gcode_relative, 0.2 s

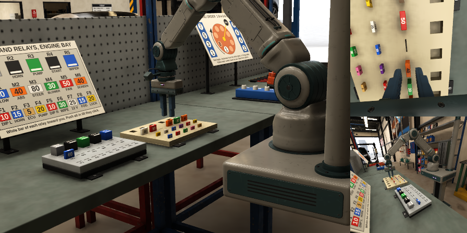R 605 -136 920, -1 0 -100, 100 -2 -1, 24. Base. Camera -342 1062 1247, 59 -78 -22, -80 -60 -4

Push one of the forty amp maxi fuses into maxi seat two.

G91 G1 X-0.2 Y-1.6 Z-4.9
